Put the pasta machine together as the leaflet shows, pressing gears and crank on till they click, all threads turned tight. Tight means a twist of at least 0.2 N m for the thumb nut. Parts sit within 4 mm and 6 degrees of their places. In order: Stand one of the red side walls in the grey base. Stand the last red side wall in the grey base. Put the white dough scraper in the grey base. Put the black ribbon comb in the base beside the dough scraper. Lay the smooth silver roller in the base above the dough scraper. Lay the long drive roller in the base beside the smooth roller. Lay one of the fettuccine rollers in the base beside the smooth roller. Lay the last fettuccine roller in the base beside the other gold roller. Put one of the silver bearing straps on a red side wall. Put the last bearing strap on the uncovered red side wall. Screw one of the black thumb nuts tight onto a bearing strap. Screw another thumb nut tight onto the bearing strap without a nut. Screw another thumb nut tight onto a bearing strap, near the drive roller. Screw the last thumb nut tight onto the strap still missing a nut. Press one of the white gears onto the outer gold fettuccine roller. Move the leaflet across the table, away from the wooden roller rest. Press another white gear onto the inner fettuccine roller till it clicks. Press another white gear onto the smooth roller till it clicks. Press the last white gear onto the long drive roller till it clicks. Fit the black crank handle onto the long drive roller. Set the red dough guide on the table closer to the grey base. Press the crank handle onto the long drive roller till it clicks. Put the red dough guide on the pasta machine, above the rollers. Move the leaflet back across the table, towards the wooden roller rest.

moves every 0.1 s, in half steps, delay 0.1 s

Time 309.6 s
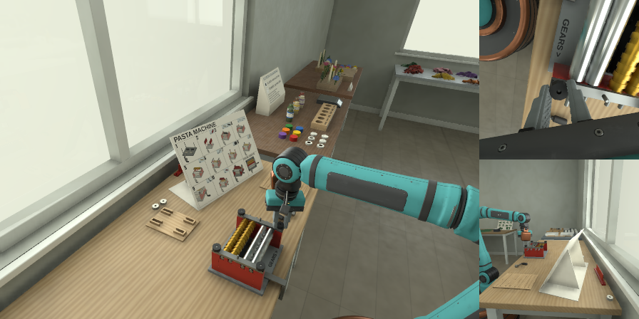C532 R541659409500600500400500506023

R501498498500630500500
R501498498500632500500
R501498498500632500500
R501498498500632500500
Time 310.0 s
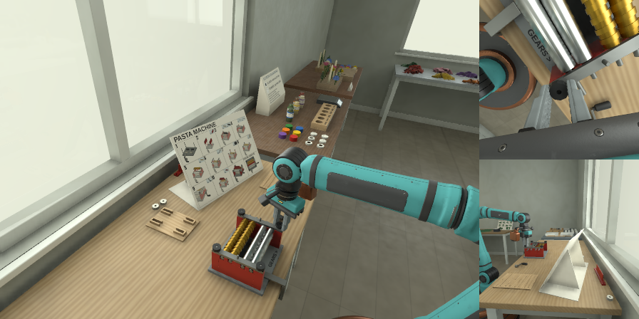C532 R541659409500600500435500576023

R501498498500630500500
R501498498500630500500
R501498498500624500500
R501498498500588500500
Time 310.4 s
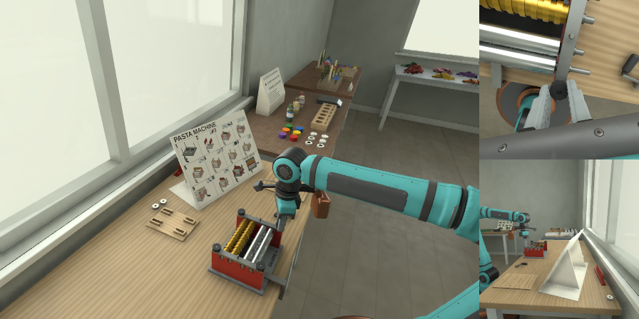C532 R541659408500600500510500599023

hold
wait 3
R501498498500500500500
hold
hold
